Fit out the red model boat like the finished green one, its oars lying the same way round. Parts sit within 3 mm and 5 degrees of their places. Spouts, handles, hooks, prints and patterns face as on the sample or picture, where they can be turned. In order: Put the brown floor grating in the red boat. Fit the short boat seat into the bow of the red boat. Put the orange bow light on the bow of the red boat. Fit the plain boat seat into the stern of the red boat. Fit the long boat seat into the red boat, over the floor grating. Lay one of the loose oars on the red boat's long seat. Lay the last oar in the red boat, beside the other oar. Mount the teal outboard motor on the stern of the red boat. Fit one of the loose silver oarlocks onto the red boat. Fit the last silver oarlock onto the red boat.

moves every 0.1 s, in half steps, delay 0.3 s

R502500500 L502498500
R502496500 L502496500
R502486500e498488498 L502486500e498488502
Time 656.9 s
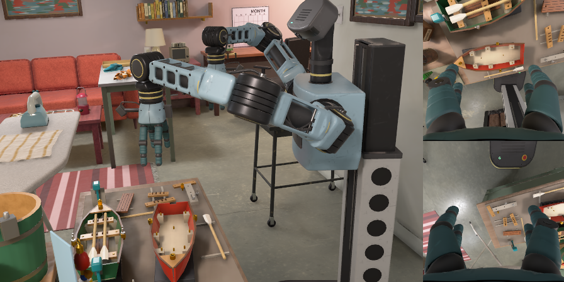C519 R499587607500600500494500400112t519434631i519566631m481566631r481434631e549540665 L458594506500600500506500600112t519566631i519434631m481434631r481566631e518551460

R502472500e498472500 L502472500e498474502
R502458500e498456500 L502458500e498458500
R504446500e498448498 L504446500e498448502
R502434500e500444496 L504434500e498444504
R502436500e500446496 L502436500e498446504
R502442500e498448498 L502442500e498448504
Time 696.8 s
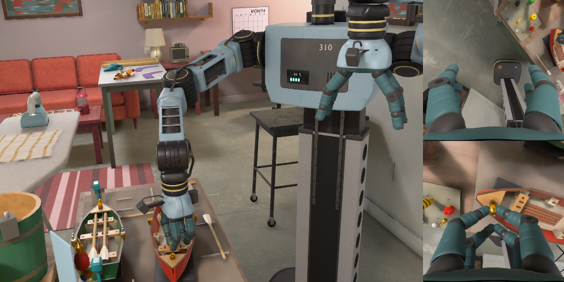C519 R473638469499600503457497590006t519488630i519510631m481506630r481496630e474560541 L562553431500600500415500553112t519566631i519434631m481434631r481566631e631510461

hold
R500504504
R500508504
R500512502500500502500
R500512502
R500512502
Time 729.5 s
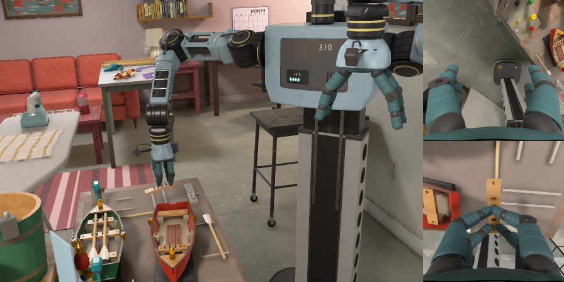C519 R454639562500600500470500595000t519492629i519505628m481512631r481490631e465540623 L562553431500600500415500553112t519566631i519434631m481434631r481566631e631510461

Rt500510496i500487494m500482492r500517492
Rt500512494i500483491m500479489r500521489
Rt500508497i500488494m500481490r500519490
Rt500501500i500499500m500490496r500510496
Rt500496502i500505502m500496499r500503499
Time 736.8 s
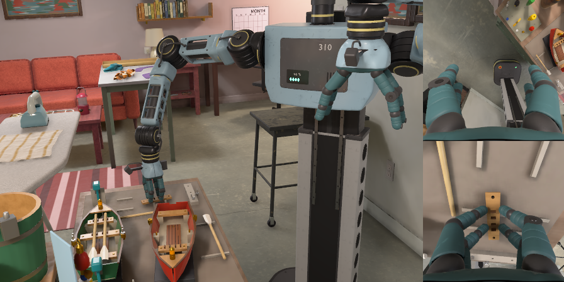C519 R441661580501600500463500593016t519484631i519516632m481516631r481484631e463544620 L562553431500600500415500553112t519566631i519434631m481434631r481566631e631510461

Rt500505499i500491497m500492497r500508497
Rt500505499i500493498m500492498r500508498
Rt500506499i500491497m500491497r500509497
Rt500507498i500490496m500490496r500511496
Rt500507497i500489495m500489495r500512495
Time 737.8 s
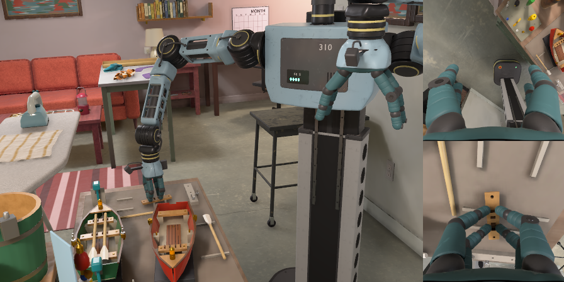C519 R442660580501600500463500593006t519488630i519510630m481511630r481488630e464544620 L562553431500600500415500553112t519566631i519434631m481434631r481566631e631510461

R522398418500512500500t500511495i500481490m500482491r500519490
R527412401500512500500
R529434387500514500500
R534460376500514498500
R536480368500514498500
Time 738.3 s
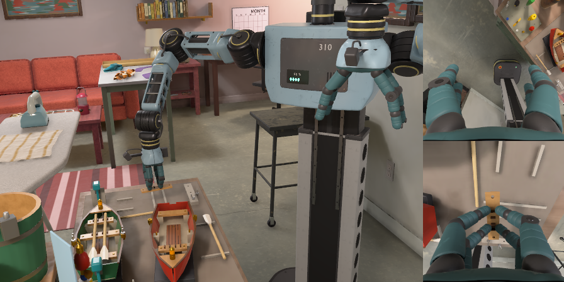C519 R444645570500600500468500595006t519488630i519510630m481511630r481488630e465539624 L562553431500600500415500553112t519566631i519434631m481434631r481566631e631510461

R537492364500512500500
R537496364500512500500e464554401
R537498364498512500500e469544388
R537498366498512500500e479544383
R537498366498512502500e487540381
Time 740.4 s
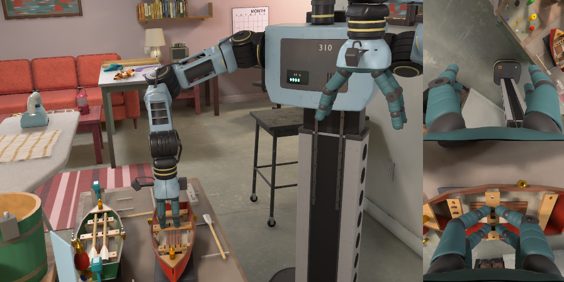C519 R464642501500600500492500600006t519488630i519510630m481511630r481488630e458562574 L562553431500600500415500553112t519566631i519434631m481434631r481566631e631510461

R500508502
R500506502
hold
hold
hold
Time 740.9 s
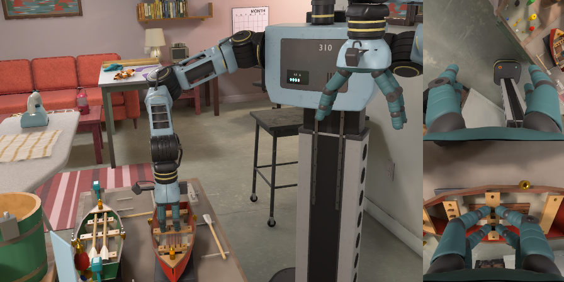C519 R464645501500600500492500600006t519488630i519510630m481511630r481488630e459563573 L562553431500600500415500553112t519566631i519434631m481434631r481566631e631510461

R500508502
R500514502
R500518502
R500518502
hold
R500512502
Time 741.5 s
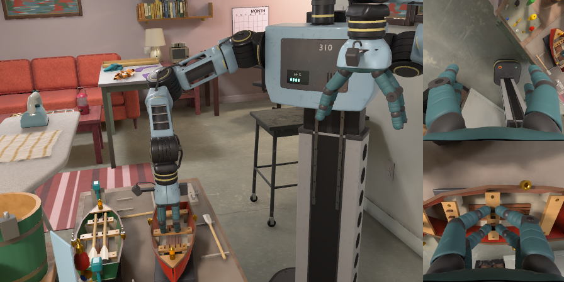C519 R464646501500600500492500600006t519488630i519510630m481511630r481488630e459564573 L562553431500600500415500553112t519566631i519434631m481434631r481566631e631510461

R500508502
R500502502
hold
hold
hold
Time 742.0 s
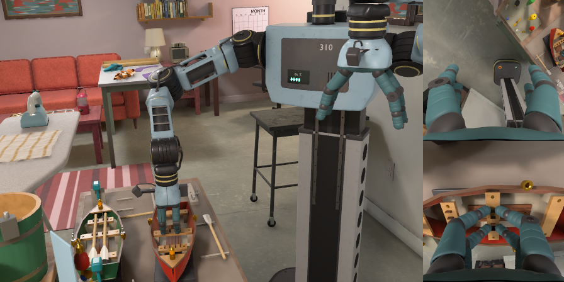C519 R464647501500600500492500600006t519488630i519510630m481511630r481488630e459564572 L562553431500600500415500553112t519566631i519434631m481434631r481566631e631510461

R500500502
R500498502t500508497i500486494m500487494r500514494
R500496502t500501500i500498499m500498499r500503499
R500492502t500495501i500506501m500506501r500495501
R500484502t500494501i500508501m500507501r500494501
R500472502i500508501m500508501r500493501
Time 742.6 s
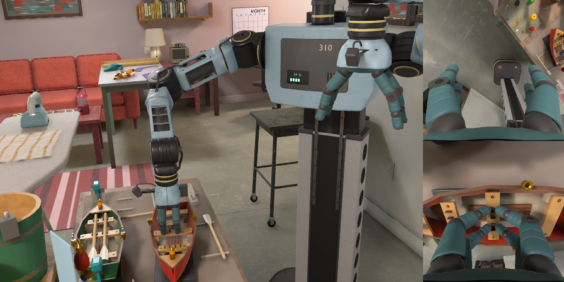C519 R464647501500600500492500600006t519488630i519510630m481511630r481488630e459564573 L562553431500600500415500553112t519566631i519434631m481434631r481566631e631510461

R497458506i500504501m500504501r500496501
R491448513i500501500
R484454524
R479468532502500500500
R482484526
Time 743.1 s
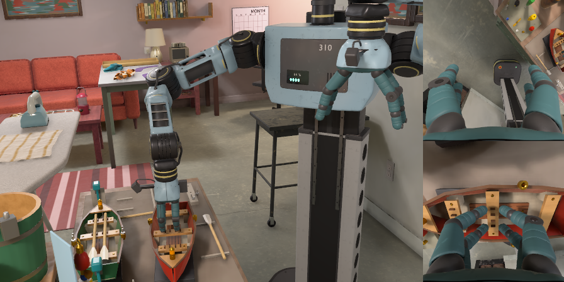C519 R463642501499600500492500600019t519482631i519518631m481518631r481482631e458561575 L562553431500600500415500553112t519566631i519434631m481434631r481566631e631510461

hold
R496498504
hold
hold
R502498502
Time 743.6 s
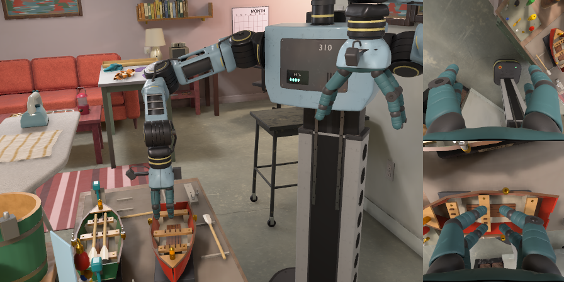C519 R460636506499600500492500600019t519482631i519517631m481518631r481482631e457559579 L562553431500600500415500553112t519566631i519434631m481434631r481566631e631510461

Rt500498501i500503501m500502501r500498501
Rt500486504i500514504m500514503r500487503
Rt500469504i500532504m500531504r500469504
Rt500462501i500542500m500542500r500458500
Rt500465497i500538497m500538497r500462497
hold
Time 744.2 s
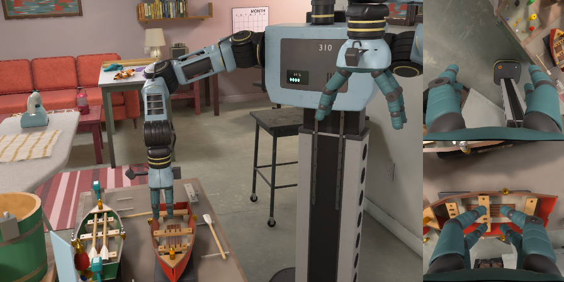C519 R460636506500600501492499600025t519479632i519520632m481520632r481480632e457559579 L562553431500600500415500553112t519566631i519434631m481434631r481566631e631510461

Rt500489497
hold
hold
R484498526500498500500t500511500i500489500m500489500r500511500
R465498552500496500500t500512500m500488500
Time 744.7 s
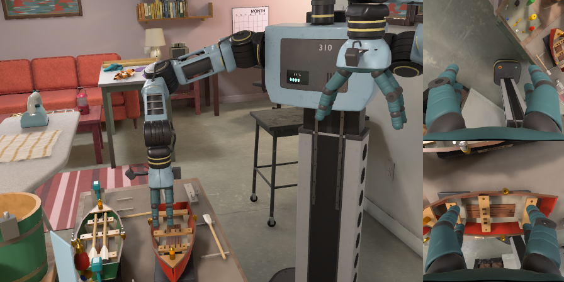C519 R460636506500600501492499600112t519435632i519564632m481565632r481436632e457559579 L562553431500600500415500553112t519566631i519434631m481434631r481566631e631510461

R445500580500494500500t500511499i500490499r500510499
R435500595498490500500t500510499i500491499m500491499r500509499
R430500603500490500500t500511498i500491499m500490499r500510499
R428500603500490500500t500512493i500489498m500489498r500511498
R428502603500490500500t500514487i500489493m500489492r500512492
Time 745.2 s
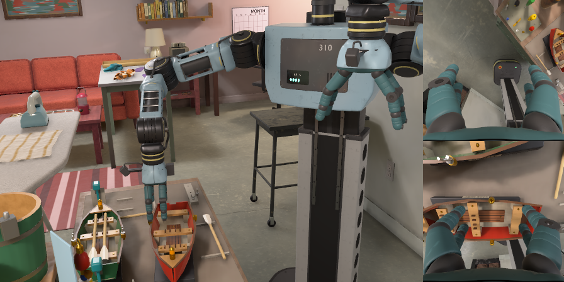C519 R453636514500600500489500599092t519446631i519555632m481555632r481445632e456557585 L562553431500600500415500553112t519566631i519434631m481434631r481566631e631510461

R429510601500490500500t500516483i500487487m500486486r500514486
R433530597500490500500t500513486i500484483m500484483r500516483
R438552590500490500500t500510490i500486485m500487486r500513486
R444572582500490500500t500509495i500490489m500491490r500510490
R451584573500490502500t500508497i500492493m500492493r500508493
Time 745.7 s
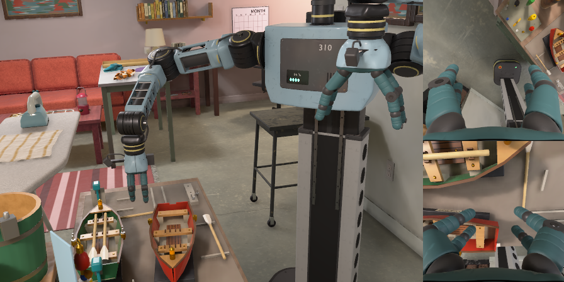C519 R437638536500600500482500598054t518468617i519539624m481538623r481463623e457552602 L562553431500600500415500553112t519566631i519434631m481434631r481566631e631510461

R458582562500490502500t500503499i500492496m500492496r500508496
R465570552500492502500t500501499i500499500m500500499r500499500
R479544534t500505498i500497498m500497498r500503498
Rt500502500i500496499m500497499r500503499
R500504504500498502500t500502499i500494497m500494497r500507497
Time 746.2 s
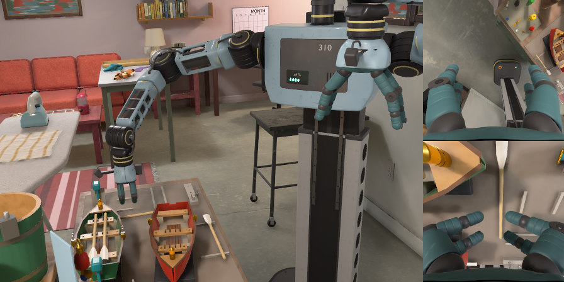C519 R424654552501600500474500597028t519479609i519523610m481523610r481477610e458553605 L562553431500600500415500553112t519566631i519434631m481434631r481566631e631510461

Rt500499501i500497500m500497500r500503500
R502498500t500503499i500496498m500496498r500504498
Rt500500501i500500501m500500501r500500501
hold
R502510500
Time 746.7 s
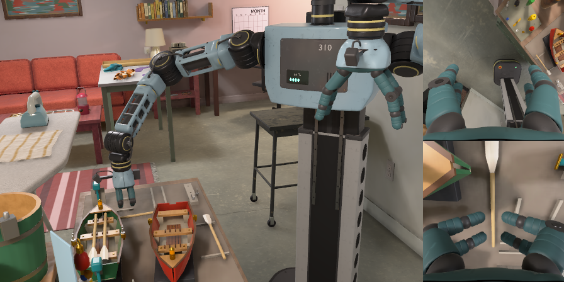C519 R422658555500600500472500596020t519482608i519518608m481518608r481482608e458556604 L562553431500600500415500553112t519566631i519434631m481434631r481566631e631510461

R504528500
R504546500
R504552500e499526468
R504546500
R502532500
R502520502500500500500
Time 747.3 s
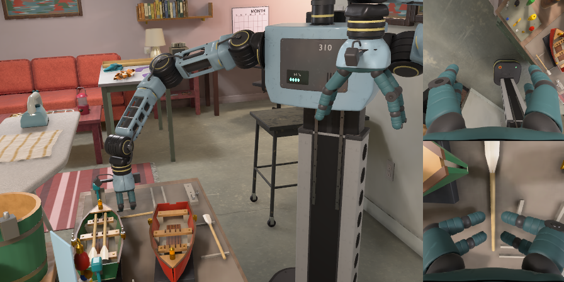C519 R422663555500600500472500596021t519481609i519519609m481519609r481481609e458559601 L562553431500600500415500553112t519566631i519434631m481434631r481566631e631510461

hold
hold
hold
hold
hold
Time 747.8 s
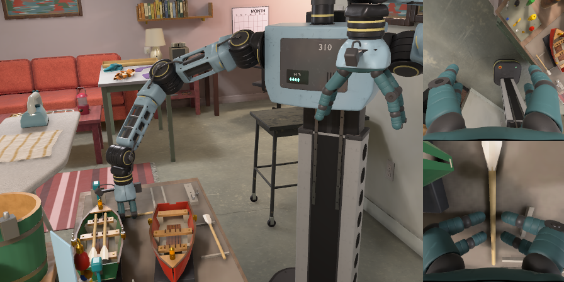C519 R423669555501600500472500596021t519481609i519519609m481519609r481481609e458562598 L562553431500600500415500553112t519566631i519434631m481434631r481566631e631510461

R502498500
R502500500
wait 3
Rt500505500i500495500m500495500r500505500
hold
R502502500t500505500r500505500
Rt500505500i500495500m500495500r500505500
R502500502t500505500i500495500m500495500r500505500
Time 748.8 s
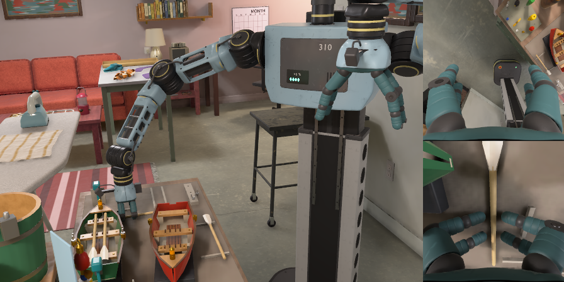C519 R423669555500600500472500596020t519482609i519518609m481518609r481482609e458562598 L562553431500600500415500553112t519566631i519434631m481434631r481566631e631510461

Rt500505500r500505500
Rt500505500i500495500m500495500r500505500
Rt500500501i500500501m500495500r500505500
Rt500500499i500499500m500499500r500501500
Rt500501498i500497497m500498497r500502497
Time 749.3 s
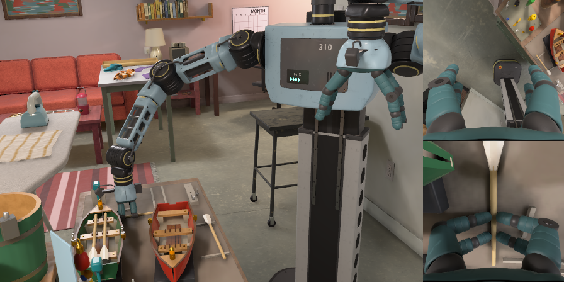C519 R423670555500600500472500596004t519490609i519511609m481511609r481490609e458562598 L562553431500600500415500553112t519566631i519434631m481434631r481566631e631510461

Rt500503498i500496497m500497497r500503497
Rt500502499
hold
hold
hold
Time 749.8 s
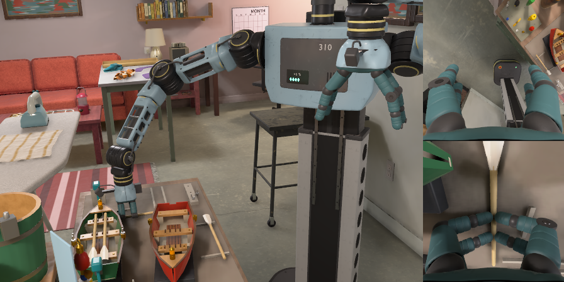C519 R423670555500600500472500596001t519492608i519509608m481509608r481492608e458562598 L562553431500600500415500553112t519566631i519434631m481434631r481566631e631510461

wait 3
R500498500
R500494500
R502488500
R502482502m500499499
R502478502t500502499i500498499m500498499r500503499
R502472502t500502499i500497499m500497499r500503499
R502466500t500503499r500503499
R502468500i500497498m500496498r500503498
Ri500497498
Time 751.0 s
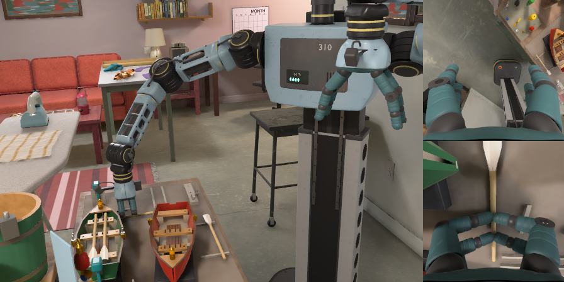C519 R423667555500600500472500596000t519493608i519507607m481508607r481494607e458560599 L562553431500600500415500553112t519566631i519434631m481434631r481566631e631510461

R502490500t500503499i500496498r500504498
hold
Rt500501500i500499500m500499500r500501500
Rt500499500i500500501m500500501
R502502502t500496501i500504501m500504501r500496501
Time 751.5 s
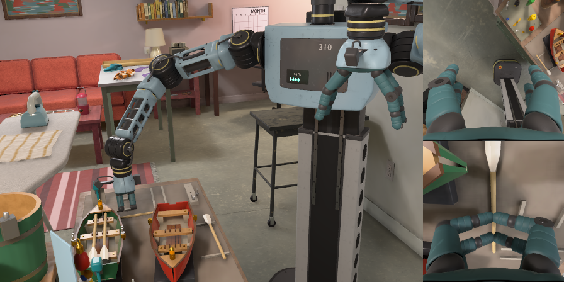C519 R423662555500600500472500596000t519494608i519507608m481507608r481494608e458558601 L562553431500600500415500553112t519566631i519434631m481434631r481566631e631510461

R502504502t500491501i500509501m500509501r500491501
R502510502t500489501i500511501m500510501r500489501
R502512500
R502516500t500495500m500505500r500494500
R502518500
R502518502
R502518502
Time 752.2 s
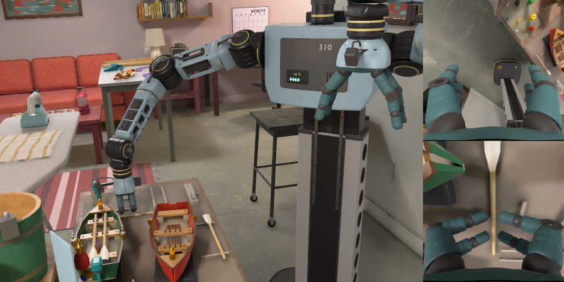C519 R423664555501600500472500596016t519483610i519516609m481516609r481485609e458558601 L562553431500600500415500553112t519566631i519434631m481434631r481566631e631510461

R502514500
R502512500
R500508500
R502508500
hold
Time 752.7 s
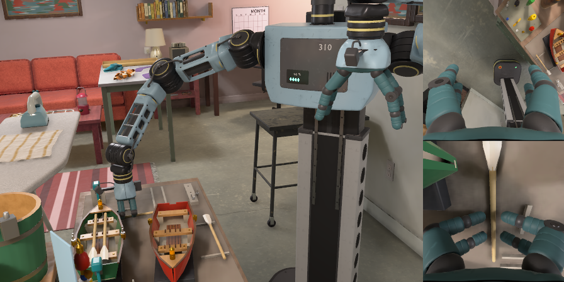C519 R423668555501600500472500596020t519482609i519518609m481518609r481482609e458561599 L562553431500600500415500553112t519566631i519434631m481434631r481566631e631510461

hold
R502500502t500503500i500498500m500498500r500502500
Rt500505500i500495500m500495500r500505500
hold
Rt500505500i500495500m500495500r500505500
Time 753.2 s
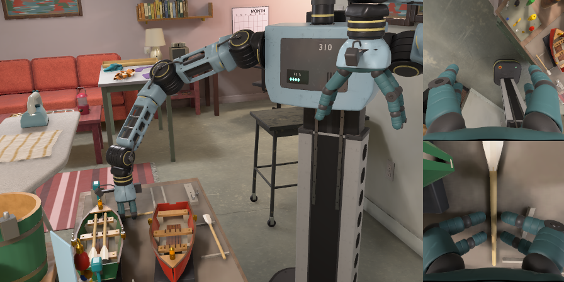C519 R423669555500600500472500596020t519482609i519518609m481518609r481482609e459562598 L562553431500600500415500553112t519566631i519434631m481434631r481566631e631510461

Rt500505500i500495500m500495500r500505500
Rt500505500i500495500m500495500r500505500
Rt500505500i500495500m500495500r500505500
Rt500503500i500495500m500495500r500505500
Rt500500499i500499499m500499499r500501499
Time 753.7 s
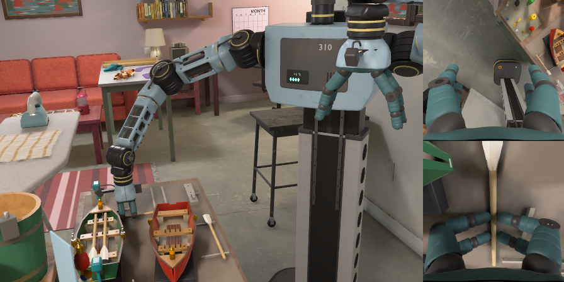C519 R423670555500600500472500596006t519489609i519512609m481512609r481488609e459562598 L562553431500600500415500553112t519566631i519434631m481434631r481566631e631510461

Rt500502498i500496497m500496497r500503497
hold
hold
Ri500497498m500497498
hold
hold
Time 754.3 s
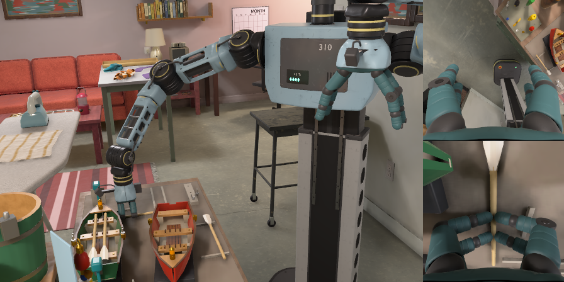C519 R423670555500600500472500596001t519492609i519509608m481508608r481491608e459562598 L562553431500600500415500553112t519566631i519434631m481434631r481566631e631510461

Rr500502499
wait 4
R522498504
R541498506500502500500
R557498509500504500500
R559498508
R561498510500504500500
R561500510500504500500m500499499
R561500510r500501500
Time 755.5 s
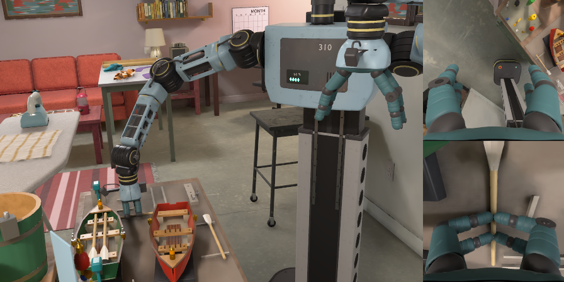C519 R428669556500600500473500596000t519492608i519508608m481508608r481492608e459560601 L562553431500600500415500553112t519566631i519434631m481434631r481566631e631510461

R561500508500504498500
R561500508500504498500
R559500508500504498500
R543500508500504500500
R522500504
